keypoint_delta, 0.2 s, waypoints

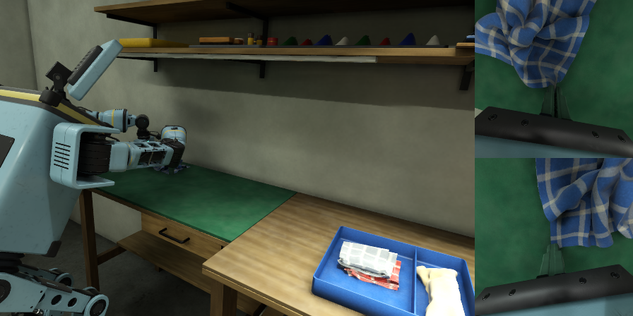R -309 500 1474, -3 100 3, 42 -1 91, 0. L -466 471 1572, 5 100 4, -38 6 -92, 2. Base. Camera 513, 1 27 96, 100 -5 0

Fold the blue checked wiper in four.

R500502499499500499499500499 L500500500502500504498500496 B500500500
